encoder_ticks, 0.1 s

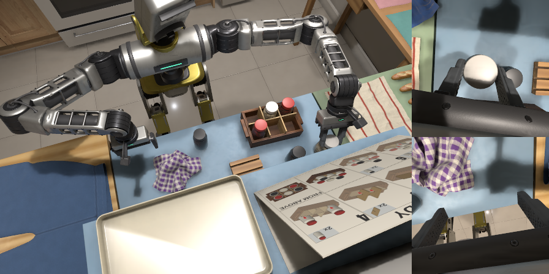R joints 118 55 -102 128 -71 89 -109, 327 -187 981, 0 0 -100, 0 -100 0, 110. L joints 99 78 -84 93 89 -77 8, 499 440 1004, 46 -6 -89, -14 -99 0, 47. Torso joints 350. Base. Camera 713 -22 1849, -38 7 -92, 28 96 -4
3395,2673,882,3507,1246,3059,812,110,3172,2934,1090,3111,3057,1170,2140,47,350,0,0,2048

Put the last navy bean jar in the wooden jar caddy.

3395,2674,882,3508,1245,3059,812,110,3194,2977,1120,3144,3107,1123,2060,38,350,0,0,2048
